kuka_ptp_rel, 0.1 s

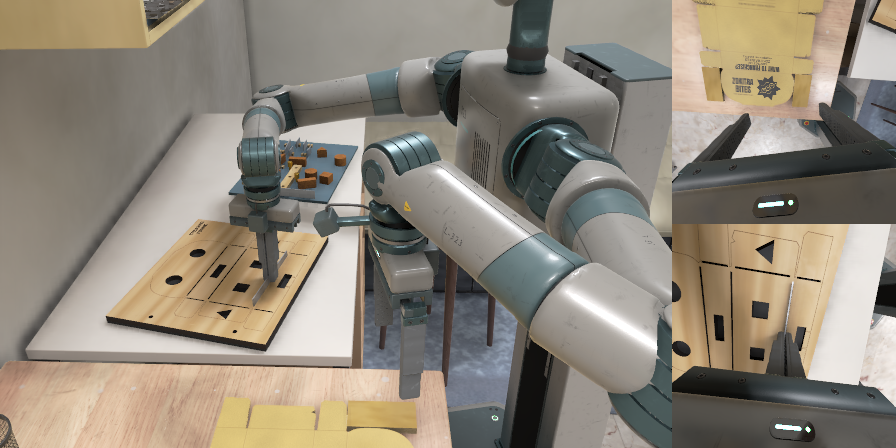R joints 75 31 -82 119 79 -96 21, 497 -101 31, 0 0 -100, -90 43 1, 1. L joints 108 78 -86 141 109 -100 65, 354 366 206, 0 0 -100, 0 -100 0, 128. Torso joints 699. Base. Camera 516 980 761, -12 -86 -50, -99 16 -3

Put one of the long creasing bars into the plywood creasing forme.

R: PTP_REL {A1 0.51, A2 -0.04, A3 0.35, A4 0.16, A5 0.68, A6 -0.38, A7 0.18}
R: GRIP(0.1)
